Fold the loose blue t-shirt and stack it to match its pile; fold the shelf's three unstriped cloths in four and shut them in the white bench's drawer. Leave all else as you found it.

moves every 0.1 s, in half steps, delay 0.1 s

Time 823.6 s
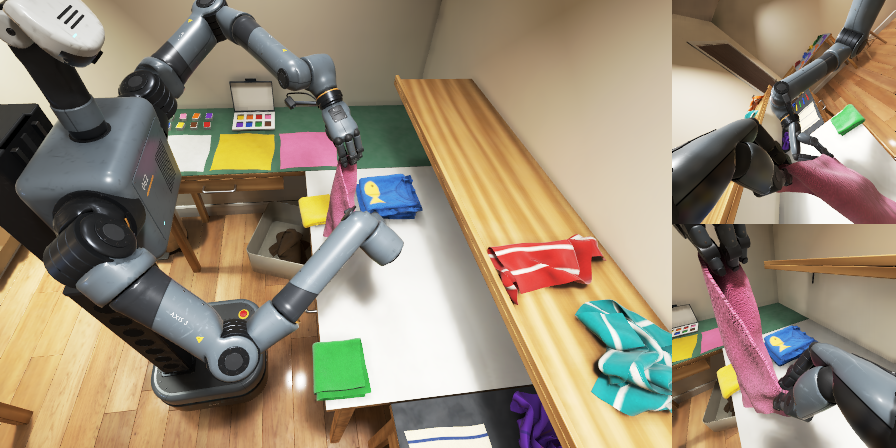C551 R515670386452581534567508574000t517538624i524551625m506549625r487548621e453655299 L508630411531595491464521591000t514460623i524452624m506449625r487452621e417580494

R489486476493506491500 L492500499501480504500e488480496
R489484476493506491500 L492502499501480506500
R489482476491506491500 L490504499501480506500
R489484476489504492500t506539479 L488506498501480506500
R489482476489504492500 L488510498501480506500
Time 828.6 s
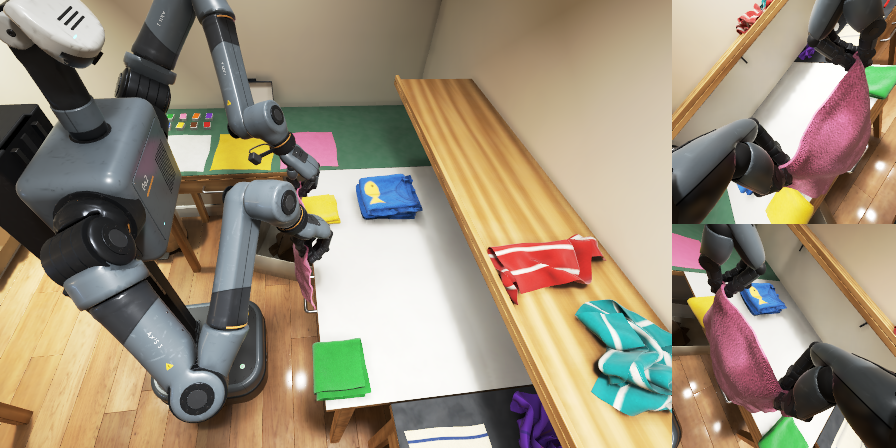C551 R485655359486598487584519551000t516538624i524550625m506549625r487548621e442657286 L478655408487599510403485518000t514460623i524452624m506449625r487452621e418550469

hold
hold
hold
hold
hold
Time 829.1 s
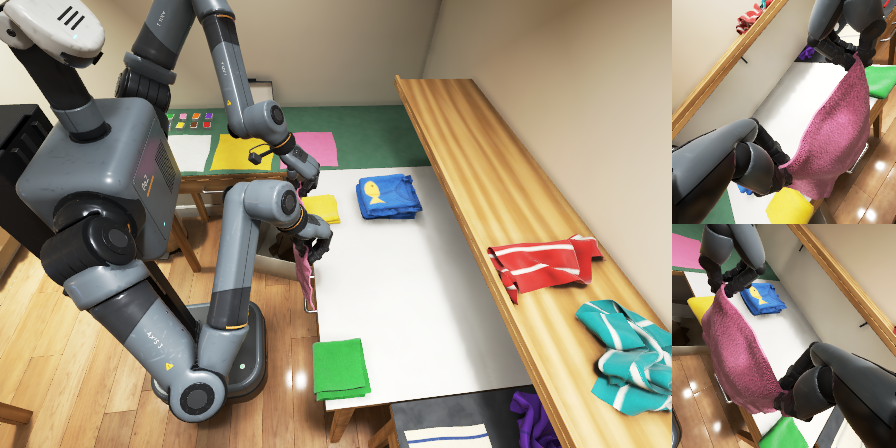C551 R485655359486598487584519551000t516538624i524550625m506549625r487548621e442657286 L478655408487599510403485518000t514460623i524452624m506449625r487452621e418550469

hold
hold
hold
hold
hold
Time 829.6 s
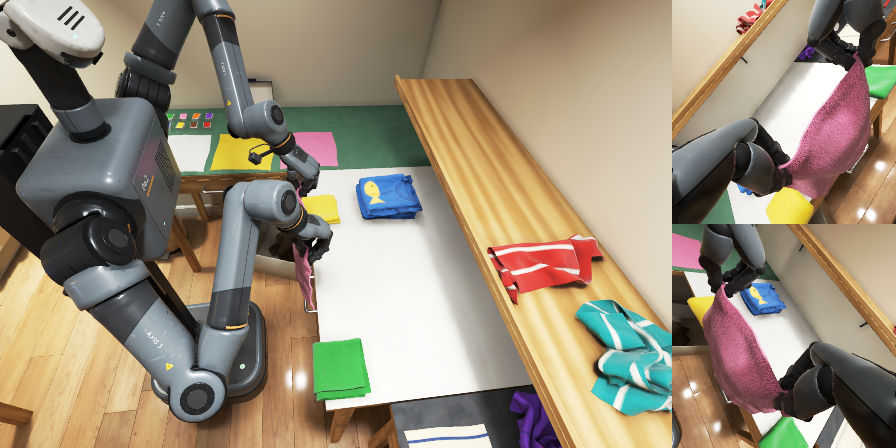C551 R485655359486598487584519551000t516538624i524550625m506549625r487548621e442657286 L478655408487599510403485518000t514460623i524452624m506449625r487452621e418550469

hold
hold
hold
hold
hold
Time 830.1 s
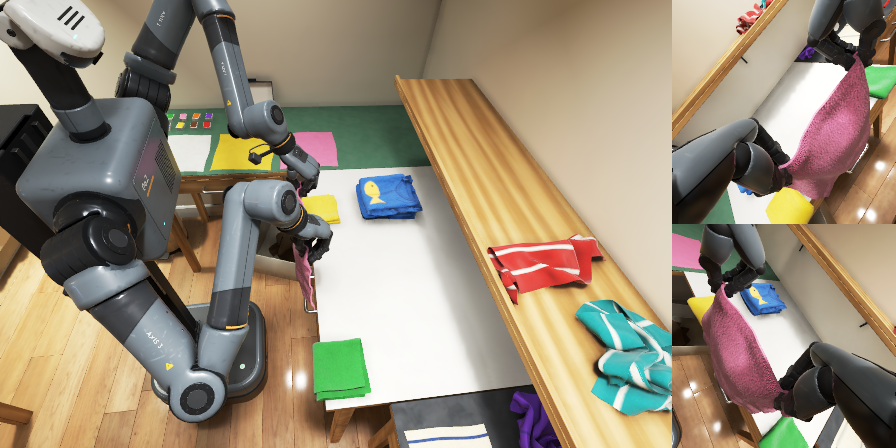C551 R485655359486598487584519551000t516538624i524550625m506549625r487548621e442657286 L478655408487599510403485518000t514460623i524452624m506449625r487452621e418550469

hold
hold
hold
hold
hold
hold
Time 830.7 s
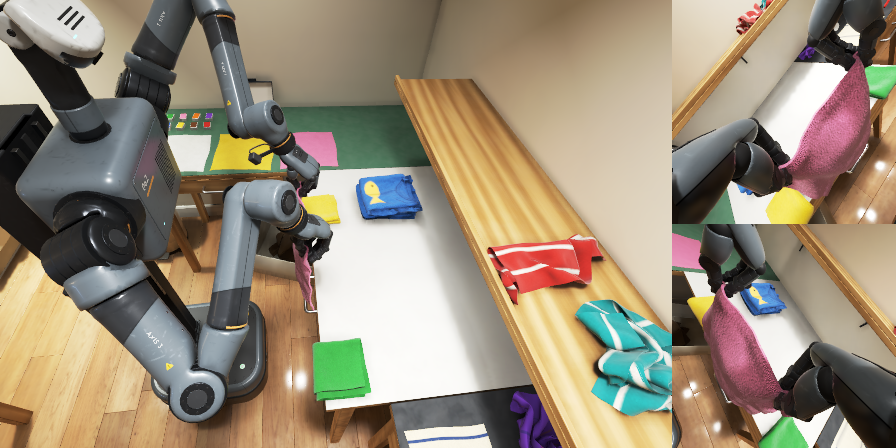C551 R485655359486598487584519551000t516538624i524550625m506549625r487548621e442657286 L478655408487599510403485518000t514460623i524452624m506449625r487452621e418550469

R500502500500502500500e499494492 L500502502498498502500
R500504498e498488486 L499504506e502512514
R500504498502504502500e498488486 L499504508499498504500e503516521
R498506498501506504500e498488486 L497506510499498504500e501516518
R498506498e498486486 L499506510497496504500e501516518
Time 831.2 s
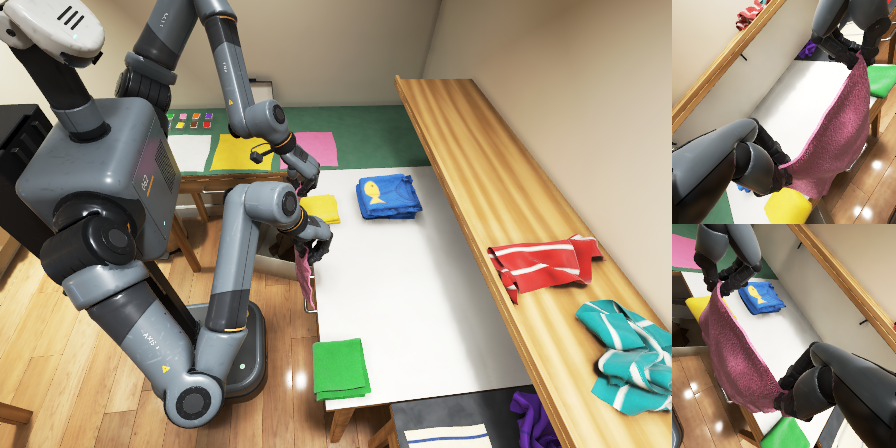C551 R485656358484598488585520549000t516538624i524550625m506549625r487548621e442654283 L478656409485598509403483517000t514460623i524452624m506449625r487452621e419553473

R500506498500504502500e498486486 L499506510497496506500e501516518
R500506498502506502500e500486486 L497506510e502516516
R500506498502506502500e498488488 L497508510499496504500e500516516
R498506498500504502500e499494494 L499506510499496504500e500514516
R501504496500502502500 L499504508499498504500e500514514
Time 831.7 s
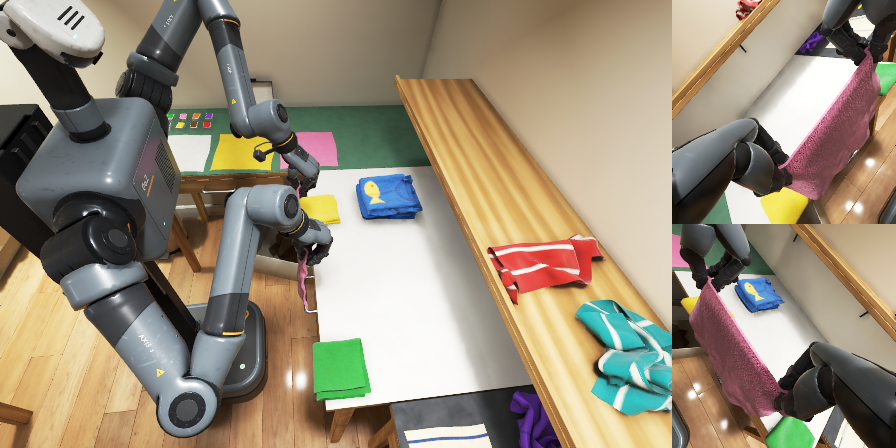C551 R484658358481598489587521545000t516538624i524550625m506549625r487548621e442651279 L477658412481598506403480514000t514460623i524452624m506449625r487452621e419557477

L499502506e499508510
Le499502504
hold
hold
hold
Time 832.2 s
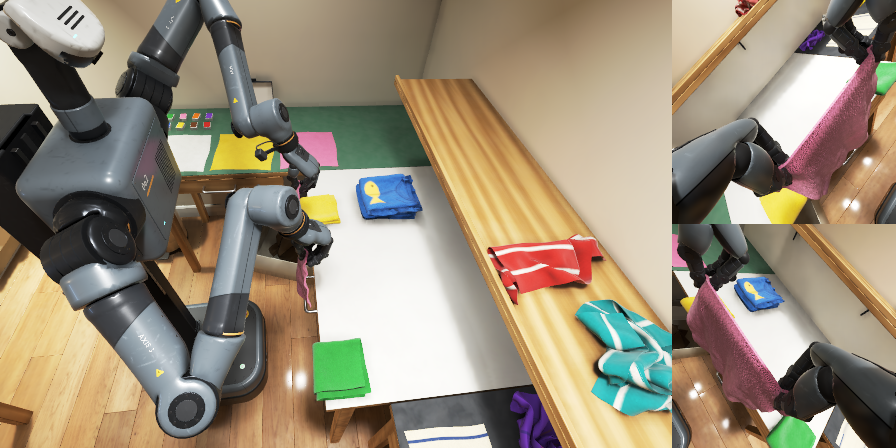C551 R485658358481598490587522545000t516538624i524550625m506549625r487548621e442651279 L477658412480598506403479514000t514460623i524451624m506449625r487452621e419558478

hold
hold
hold
hold
hold
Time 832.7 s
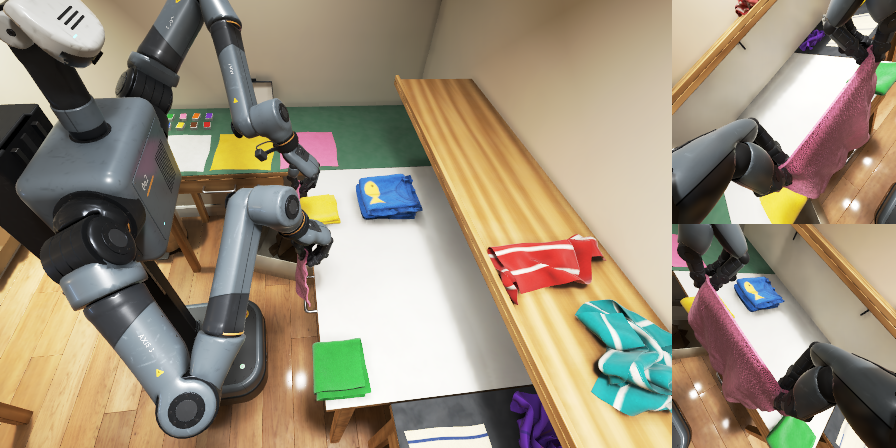C551 R485658358481598490587522545000t516538624i524550625m506549625r487548621e442651279 L477658412480598506403479514000t514460623i524451624m506449625r487452621e419558478

hold
hold
hold
hold
hold
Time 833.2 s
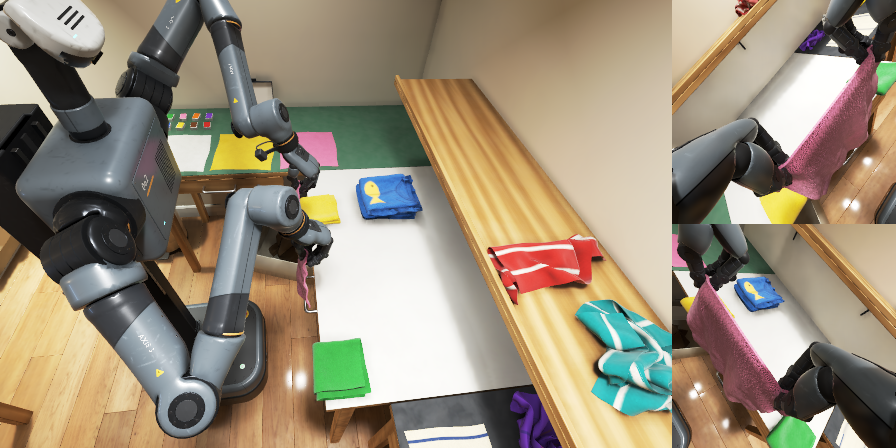C551 R485658358481598490587522545000t516538624i524550625m506549625r487548621e442651279 L477658412480598506403479514000t514460623i524451624m506449625r487452621e419558478

hold
hold
hold
hold
hold
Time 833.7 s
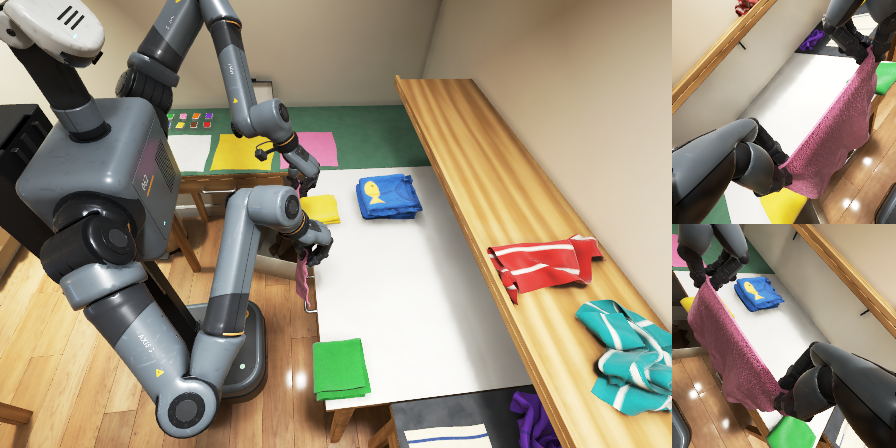C551 R485658358481598490587522545000t516538624i524550625m506549625r487548621e442651279 L477658412480598506403479514000t514460623i524451624m506449625r487452621e419558478

hold
R498504498500502500500 L498506502500498500500
R496510497500504500500 L498510500500498498500
R496514497500504500500e486524510 L498514498500498498500e506488483
R496516497500504500500e482540524 L496516497500496498500e505474466
R496516497500506498500e480542527 L496516497500496498500e507474465
R496518497500506498500e476540527 L498518498501496496500e508480469
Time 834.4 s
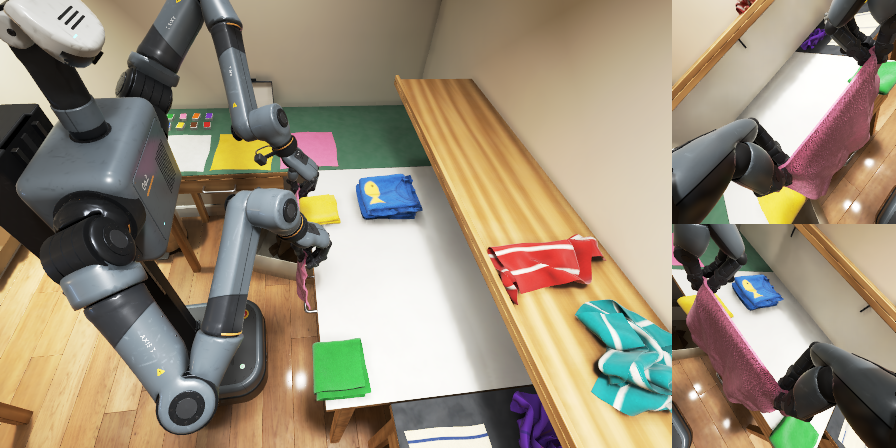C551 R484661358481598491588521542000t516538624i524550625m506549625r487548621e438658283 L477661411481598506403480512000t514460623i524452624m506449625r487452621e421555473

R496520499500506498500e471544530 L500518498501496496500e510484469
R498518500501506496500e467546534 L498518498499496496500e510488471
R498516498501504496500e468538528 L498518498499496496500e511494481
R497516495501504496500e471528518 L498516500499496496500e511504492
R498514498501504496500e476520513 L500514500499498496500e510508499
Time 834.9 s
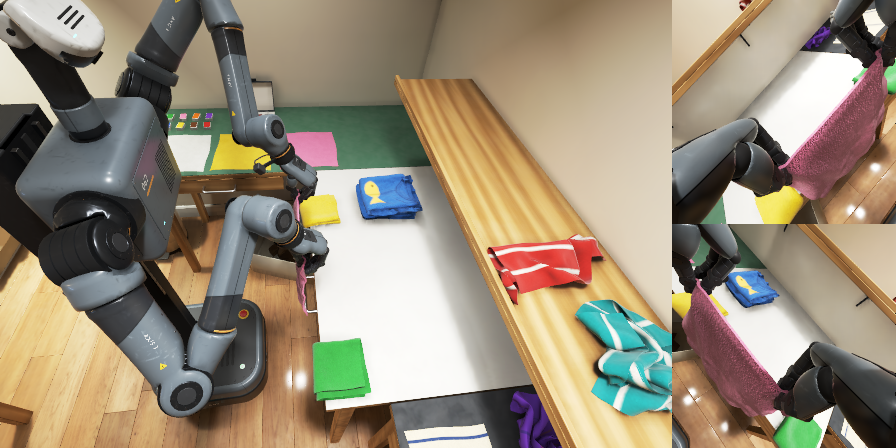C551 R483666358483598493591518538000t516538624i524550625m506549625r487548621e430669291 L476666410484599505402484509000t514460623i524452624m506449625r487452621e424553467

R498510498501504496500e481514507 L500512500501498496500
R500506498
hold
R500500500
hold
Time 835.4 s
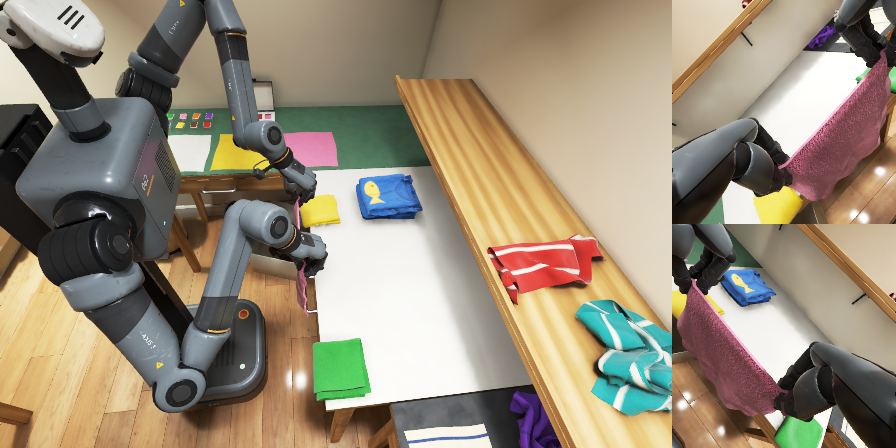C551 R483668357485599494592516536000t516538624i524550625m506549625r487548621e427670292 L477668410486599505401486507000t514460623i524452624m506449625r487452621e426554467

hold
hold
hold
hold
L500500500
R510500501503500496500 L508500501498500498500
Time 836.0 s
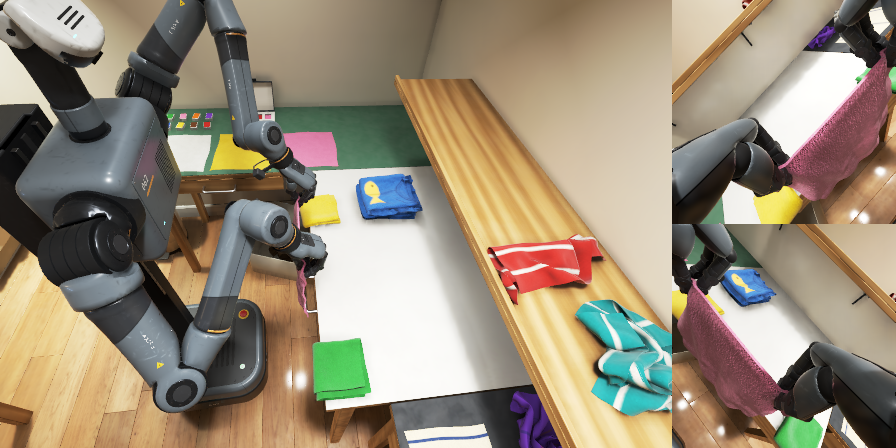C551 R483668357485599494592516536000t516538624i524550625m506549625r487548621e427670292 L477668410487599505401486507000t514460623i524452624m506449625r487452621e426554467

R520500503503502494500 L520498503499500494500e505520521
R526500504503502492500 L526498504499498492500e508530529
R530500504503502490500 L530500504497498492500e508534531
R532498504503502490500 L532498504497498492500e508536531
R534498505504504488500 L534498505497498490500e508538531
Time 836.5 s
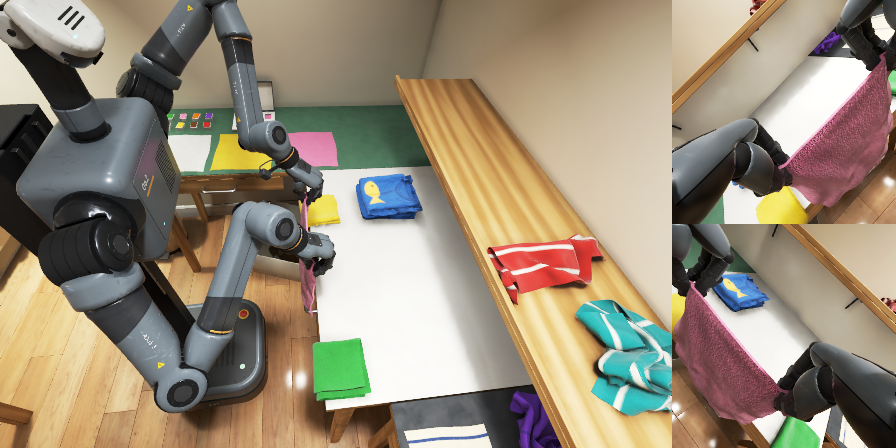C551 R491668359492600497593509535000t516539624i524550625m506549625r487548621e428670292 L484668411493600503400493507000t514460623i524452624m506449625r487452621e428561474

R534498505504504488500 L534500503497498490500e508538529
R536500505504504488500 L536500503495498489500e508540527
R540500506504504486500 L538498505496498487500e506540527
R540502506506504487500 L540500506498498486500e509542523
R540502504506502487500 L542502506498498488500e509540520
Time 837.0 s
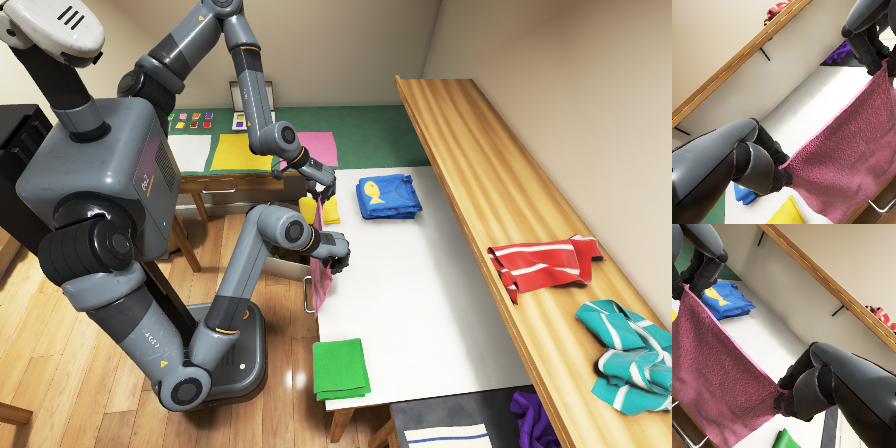C551 R501668360503600501595496531000t516539624i524550625m506549625r487548621e430670292 L495668412505600501400505505000t514460623i524452624m506449625r487452621e430572481

R542502504504502486500 L544504506498498488500
R544508504504502488500 L544508506498498488500
R546512504504500488500 L544514506498500488500
R546516504504500486500 L544518506500500488500
R544520504504500486500 L544520506500500488500
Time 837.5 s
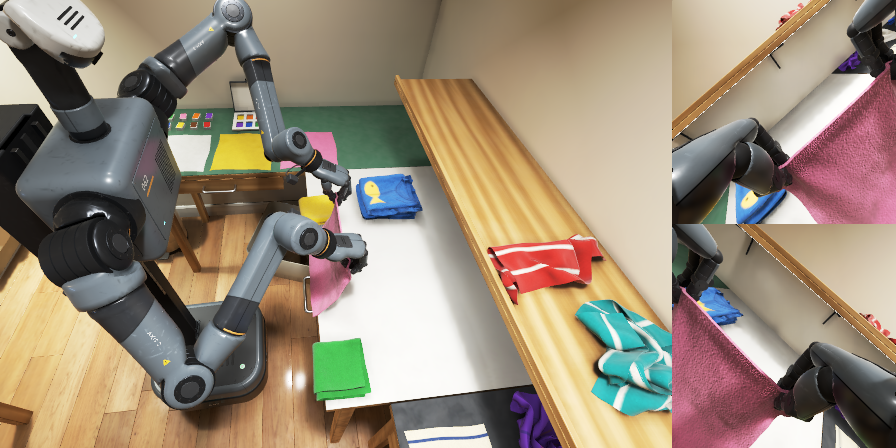C551 R514671362515599505594485530000t516539624i524550625m506549625r487548621e431669293 L507670414515599500401515504000t514460623i524452624m506449625r487452621e434580482

R544524504504500488500 L544522506498500488500
R544524504504500488500 L544524506498500488500e519532495
R544524506504500488500 L544524506500500488500e519530493
R544526506504500488500 L544524506500500488500e519534493
R542526504504500488500 L542526506500500488500e517536494
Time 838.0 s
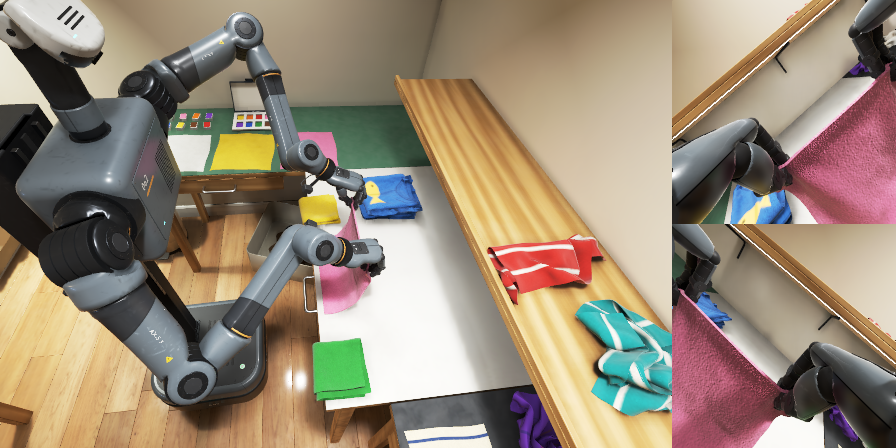C551 R527677364525597508592474530000t516539624i524550625m506549625r487548621e431670295 L520677416526596499404526504000t514460623i524452624m506449625r487452621e440589480

R540526504504500488500 L540528506499500490500e515540496
R540528504503500490500 L538528505499500490500e515538492
R538528505503500490500 L538528505499500490500e513538494
R538528505503500490500 L538528505499500490500e513540492
R536528503503500490500 L535526507497500490500e511536492
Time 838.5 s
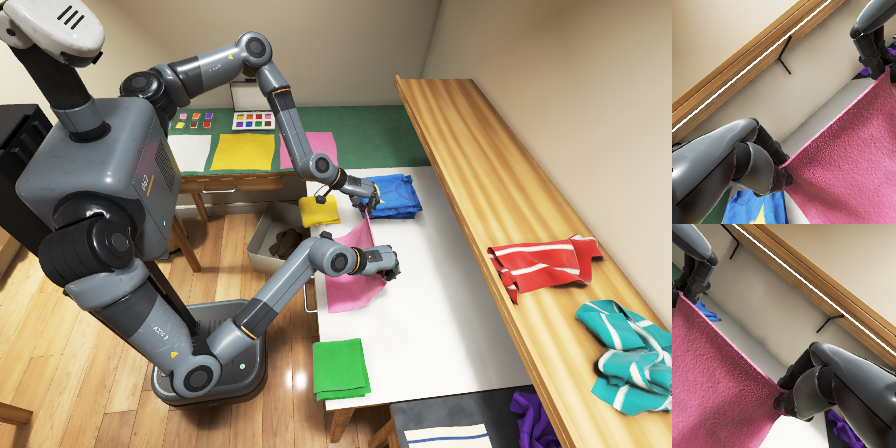C551 R538685365533594511589465529000t516538624i524550625m506549625r487548621e433671299 L532685417535594499406535504000t514460623i524452624m506449625r487452621e444599478

R534526503503500490500 L534526505497500490500
R534526505503500492500 L534526505499500492500
R532526504503500492500 L532524504501500494500
R530524502501500492500 L530524504499500494500
R528522502501500494500 L530524504499500492500
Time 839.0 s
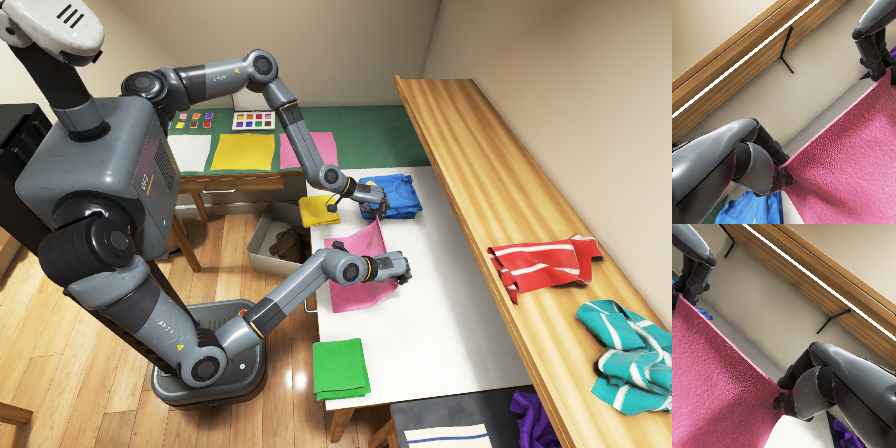C551 R548692366540591513586458528000t516538624i524550625m506549625r487548621e434672304 L541692418541591498409541504000t514460623i524452624m506449625r487452621e447609475

R528522504503500494500 L528522504
R526522504503500494500 L524520503499500494500e506522487
R522518501501502494500 L522518503499500494500
R520516501 L520516503501500494500
R516514500503500496500 L516514502
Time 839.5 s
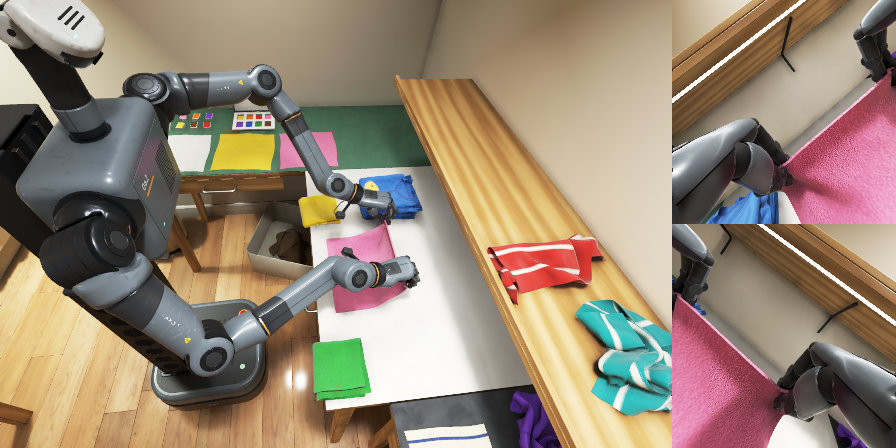C551 R555698367544589514585454527000t516538624i524550625m506549625r487548621e437672309 L548697419546589499411546504000t514460624i524452624m506449625r487452621e448616471

R508510501 L508508501
R502502500500500498500
hold
hold
hold
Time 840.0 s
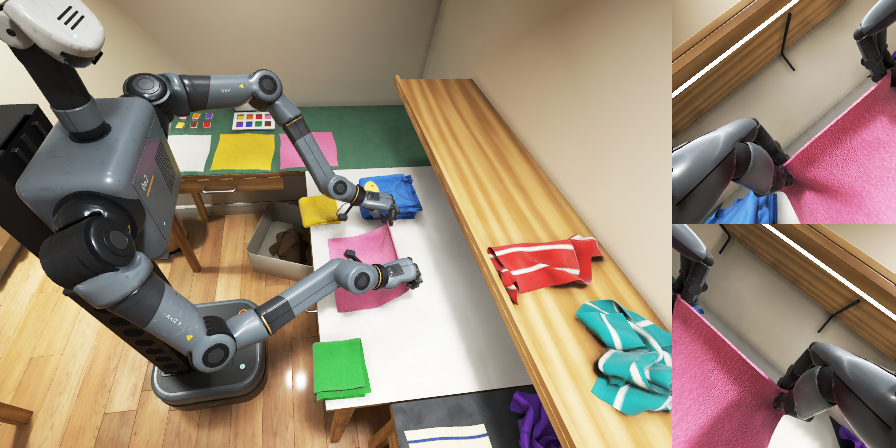C551 R556699368545588514584453527000t516538624i524550625m506549625r487548621e437673310 L549698419546589499412547504000t514460624i524452624m506449625r487452621e449618470

hold
Re511488479 L500500500498502498500
Re522474459
Re527468455 L500500502500500500500
R500500500e526466457
Re525466463
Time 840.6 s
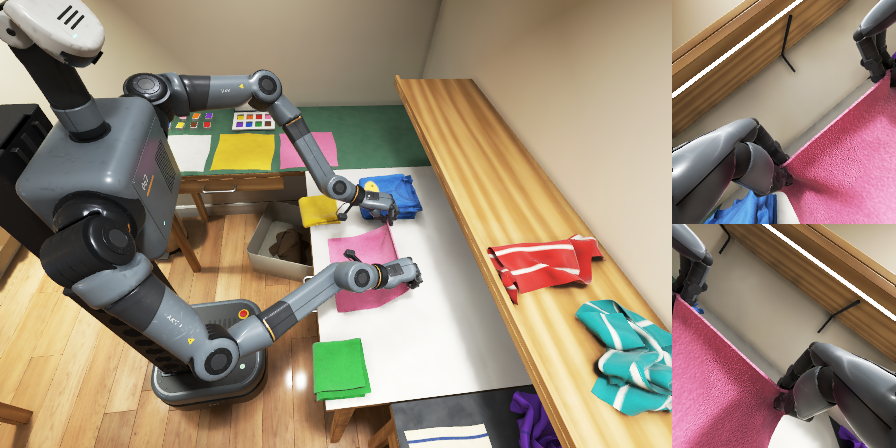C551 R556699368545588514584453527000t516538624i524550625m506549625r487548621e442666301 L549698420547588498412547504000t514460624i524452624m506449625r487452621e448618471

R492498499 L494498499500500498500
R484498498502502498500 L486496498501498496500
R480496497503502496500 L480496499499498496500
R478496497501502496500e483506490 L478496497499498496500
R478496497501502496500 L476496497499498496500
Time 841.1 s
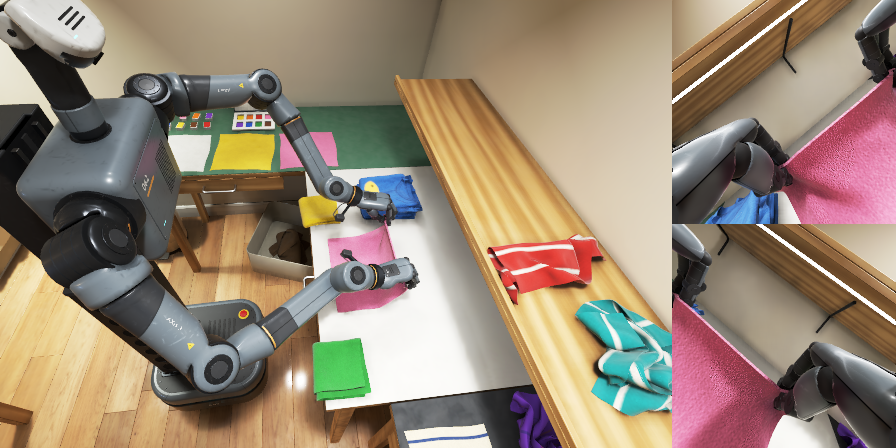C551 R553698367547587515583451525000t516538624i524550625m506549625r487548621e441665297 L546698419549587498413549503000t514460624i524452624m506449625r487452621e447618473

R477500495501504496500 L476496499501498496500
R474498496501504496500 L474498496501498496500
R472496496503502494500 L472498496499498494500e497498506
R470496496503500494500 L470498498499498494500
R470498496501500494500 L470498498499500494500
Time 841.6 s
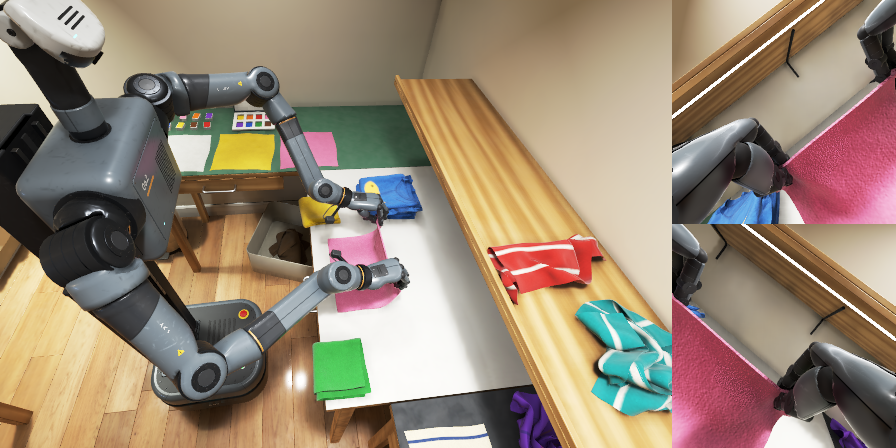C551 R546697366551585515582447523000t516539624i524550625m506549625r487548621e433669295 L539697418553585499415553501000t514460624i524452624m506449625r487452621e445617476

R468498496501500494500 L468498496501500494500
R468498496501500494500 L468498496501500494500
R468500495501500494500 L468500497499500494500
R466502495503500494500 L466502495499500494500
R466504495503500494500 L464504495501500494500e495504505
